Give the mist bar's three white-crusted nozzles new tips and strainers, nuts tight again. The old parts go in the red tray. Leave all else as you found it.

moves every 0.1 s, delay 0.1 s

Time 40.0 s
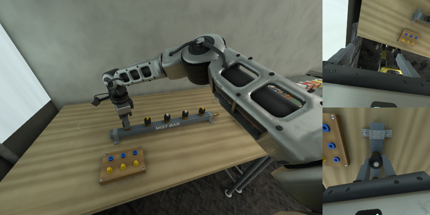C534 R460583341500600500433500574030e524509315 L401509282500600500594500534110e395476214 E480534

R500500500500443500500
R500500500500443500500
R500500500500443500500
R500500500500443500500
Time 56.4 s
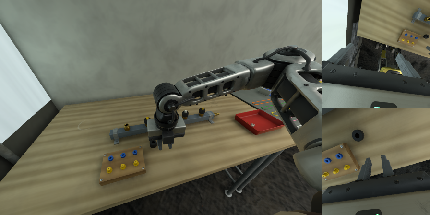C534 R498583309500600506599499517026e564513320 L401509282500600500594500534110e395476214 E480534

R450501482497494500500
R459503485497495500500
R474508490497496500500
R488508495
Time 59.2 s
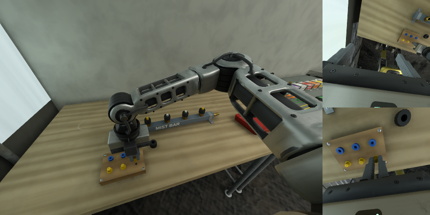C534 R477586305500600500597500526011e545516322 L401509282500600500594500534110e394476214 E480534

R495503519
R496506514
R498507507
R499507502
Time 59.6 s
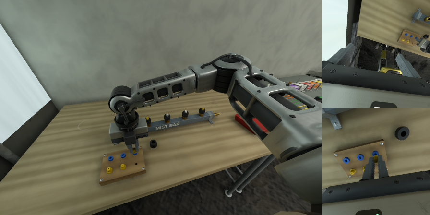C534 R475587312500600500597500526011e545518322 L401509282500600500594500534110e394476214 E480534

R500507500
R500506500
R500504500
hold
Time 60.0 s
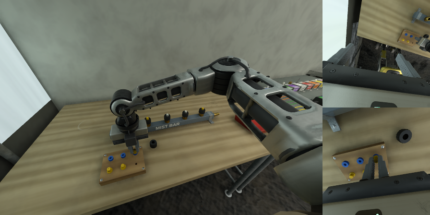C534 R475590312500600500597500526011e544519322 L401509282500600500594500534110e394476214 E480534

hold
R500501500500500500516
hold
hold
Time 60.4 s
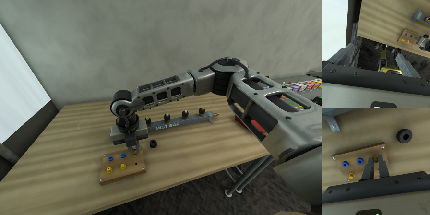C534 R475590312500600500597500526027e544520322 L401509282500600500594500534110e394476214 E480534

hold
R500502500
R500506500
R500508500
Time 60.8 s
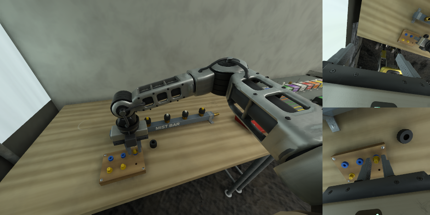C534 R475591312500600500597500526027e544520323 L401509282500600500594500534110e394476214 E480534

R500506500
hold
hold
R500500500500500500484
hold
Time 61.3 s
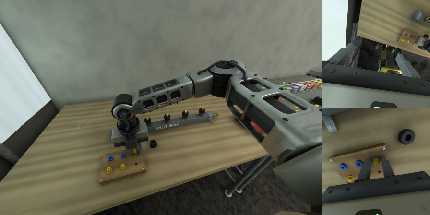C534 R475593312500600500597500526027e544521323 L401509282500600500594500534110e394476214 E480534

hold
hold
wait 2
R500492500e501492499
R500483500
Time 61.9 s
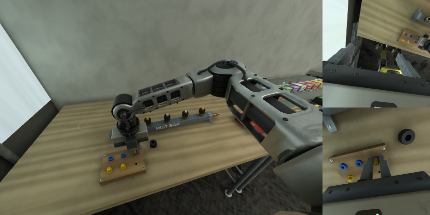C534 R475592312500600500597500526017e544520322 L401509282500600500594500534110e395477214 E480534

R500478500
R499478501
R497478505
R494479512
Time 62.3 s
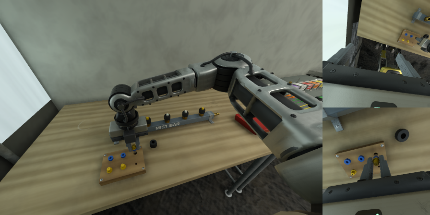C534 R474583313500600500597500526017e545515322 L401509282500600500594500534110e395476214 E480534

R487483525
R482487535
R480490541
R479490541
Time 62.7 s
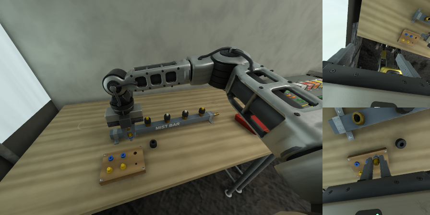C534 R469576324500600500597500526017e539515321 L401509282500600500594500534110e395476214 E480534

R480491538
R483493533
R489500524
R494506514
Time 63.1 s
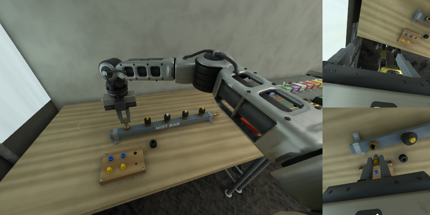C534 R461573339500600499597500526017e529516319 L401509282500600500594500534110e395476214 E480534

R497506506
hold
hold
hold
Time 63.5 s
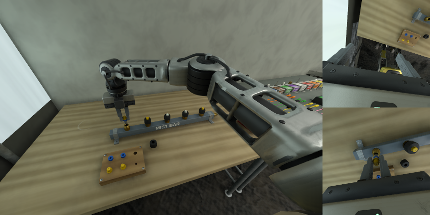C534 R460575342500600500597500526017e528517319 L401509282500600500594500534110e395476214 E480534

R500501500
R500503500
R500505499
R500506499
R500506500
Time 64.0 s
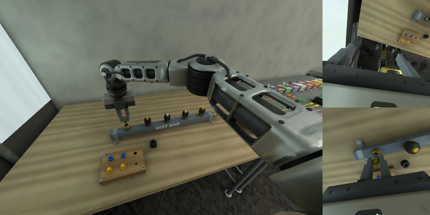C534 R460576341500600500597500526017e528518319 L401509282500600500594500534110e395476214 E480534

R500506500
R500506500
R500506500
R500505500
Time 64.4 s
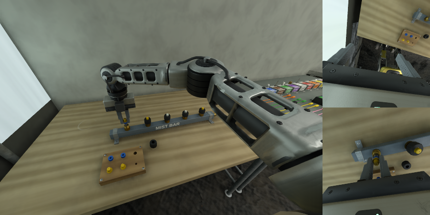C534 R460579341500600500597500526017e528519319 L401509282500600500594500534110e395476214 E480534

R500505500
R500506500
R500506500
R500504500
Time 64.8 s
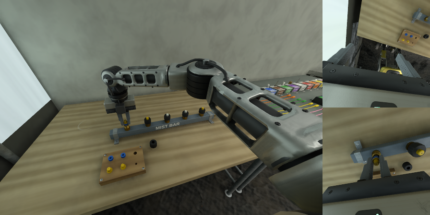C534 R460581341500600500597500526017e528521319 L401509282500600500594500534110e395476214 E480534

R500502500
hold
hold
hold
R500500500500500500515
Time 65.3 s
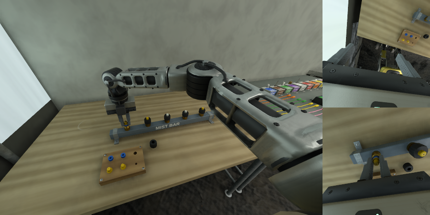C534 R460582341500600500597500526017e528521319 L401509282500600500594500534110e395476214 E480534

hold
hold
hold
R500497500500499500500
R500491500500497500500
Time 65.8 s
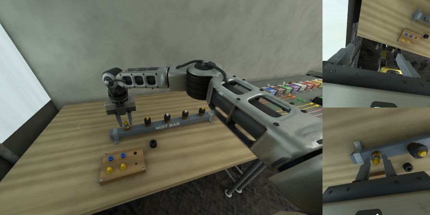C534 R460582341500600500597500526032e528521319 L401509282500600500594500534110e395476214 E480534

R500484500500495500500
R500479500500493500500
R505480498500491500516
R514487493500488500500e518488503
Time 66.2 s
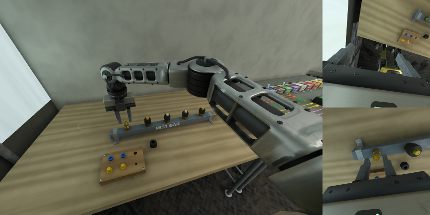C534 R460575341500600500594500534032e529517319 L401509282500600500594500534110e395476214 E480534

R525499488500486500500
R535513483500485500500
R541522481500484500500
R542525479499483500500
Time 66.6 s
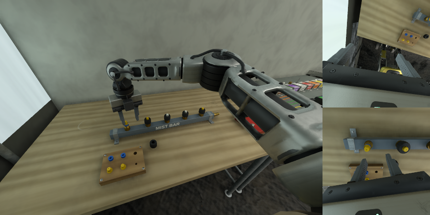C534 R472577336500600501585500553048e545516322 L401509282500600500594500534110e395476214 E480534

R540525480499484500500
R538524481500485500500
R530521485500487500500
R518519490499491499500
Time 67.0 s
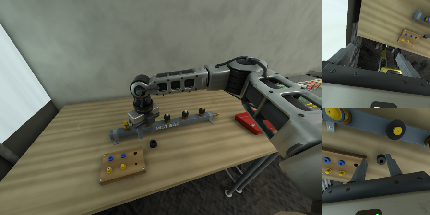C534 R488587327499600501571500571048e561521322 L401509282500600500594500534110e394476214 E480534

R508513496499495499500
R502506499
R500501500500499500500
hold
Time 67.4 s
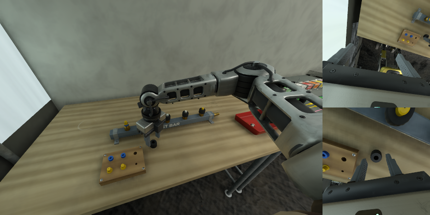C534 R491591326500600500566500576048e562522322 L401509282500600500594500534110e394476214 E480534

hold
R500507500
R500513500
R501516500
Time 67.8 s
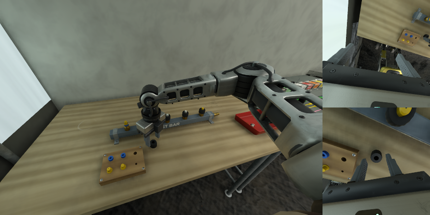C534 R491593326500600500565500576048e562524322 L401509282500600500594500534110e395476214 E480534

R501514500
R500510500
hold
R500501500
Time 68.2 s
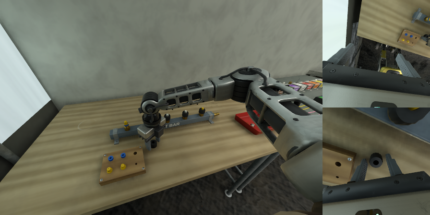C534 R492598326500600500565500576048e561526323 L401509282500600500594500534110e395476214 E480534

R500501500500500500473
hold
R500500500
hold
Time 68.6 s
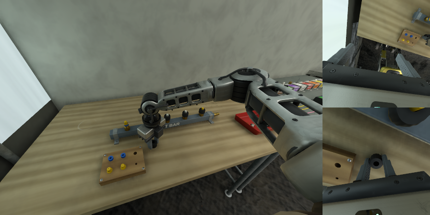C534 R492598326500600500565500576030e562526323 L401509282500600500594500534110e395476214 E480534

hold
hold
R500492500
R499483501500498500500
R491474504500496500500e493486500
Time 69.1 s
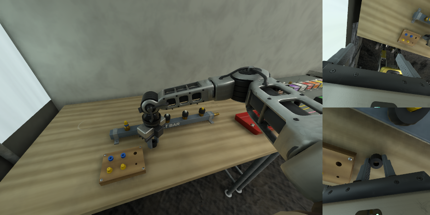C534 R491595326500600500564500577030e562524322 L401509282500600500594500534110e394476214 E480534

R483469509500495500500e484483500
R472468514500494500500
R465471517500493500500
R460473519500493500500
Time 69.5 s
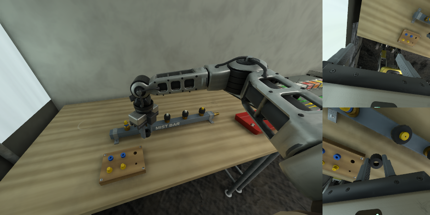C534 R481582331500600500558500582030e552518323 L401508282500600500594500534110e395476214 E480534

R459475520501494500500
R460480520501494500500
R463487518500494500500
R473497513500495501500
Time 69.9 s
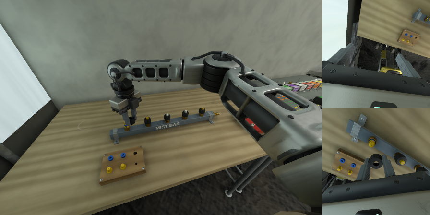C534 R464573339500600499550500587030e533517320 L401508282500600500594500534110e395476214 E480534

R484504508501497501500
R494505505
hold
hold
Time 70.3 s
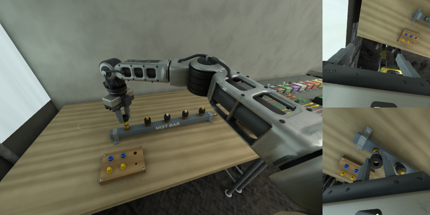C534 R460574342500600500547500588030e529518319 L401508282500600500594500534110e395476214 E480534

hold
R500502500
R500504500
R500505500
R500505500
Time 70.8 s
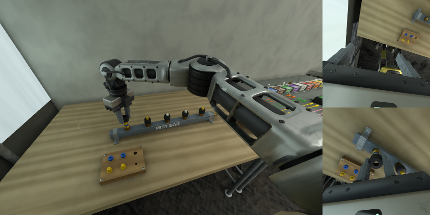C534 R460575342500600500547500588030e529519319 L401508282500600500594500534110e395476214 E480534

R500506500
R500506500
R499506500
R500506500
